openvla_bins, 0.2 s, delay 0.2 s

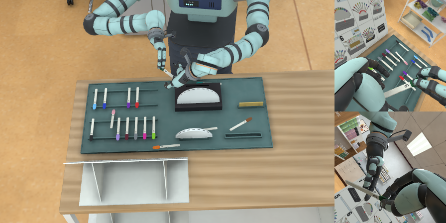R -23 -168 1713, 0 99 13, 13 13 -98, 0, tips 14 34 103, 17 46 103, 3 45 102. L 14 -138 1706, -37 -32 87, 49 -87 -11, 42, tips 13 -2 99, 13 -77 100, 5 -37 62. Base. Camera 1605, -6 -57 -82

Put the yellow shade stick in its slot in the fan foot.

136 121 122 142 123 139 0 128 128 128 128 128 128 128 128 128 150 147 128 105 144 148 132 128 128 128 128 128 128 128 128 128 128 128 128
